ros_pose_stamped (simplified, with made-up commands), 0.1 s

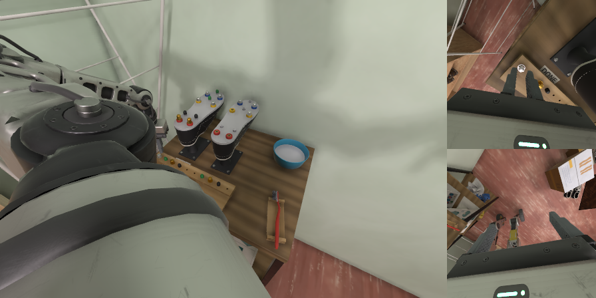R 379 -270 263, 0 0 -100, 0 -100 0, 110. L 134 612 59, 0 0 -100, 85 -52 0, 20. Base. Head 58 44. Camera 84 69 530, 38 61 -69, 85 -53 0
right_pose: {position: {x: 0.3790, y: -0.2703, z: 0.2626}, orientation: {x: -1.000, y: 0.000, z: 0.000, w: 0.000}}
right_gripper: {position: 0.1100}
left_pose: {position: {x: 0.1339, y: 0.6121, z: 0.0588}, orientation: {x: 0.872, y: 0.490, z: 0.000, w: 0.002}}
left_gripper: {position: 0.0199}
base: {forward: 0.0000, left: 0.0000, turn_left: 0.000}
head: {pan: 1.010, tilt: 0.768}

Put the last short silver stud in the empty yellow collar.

right_pose: {position: {x: 0.3789, y: -0.2702, z: 0.2626}, orientation: {x: -1.000, y: 0.000, z: 0.000, w: 0.000}}
left_pose: {position: {x: 0.1338, y: 0.6120, z: 0.0591}, orientation: {x: 0.872, y: 0.490, z: 0.000, w: 0.002}}
base: {forward: -0.0002, left: 0.0001, turn_left: 0.000}
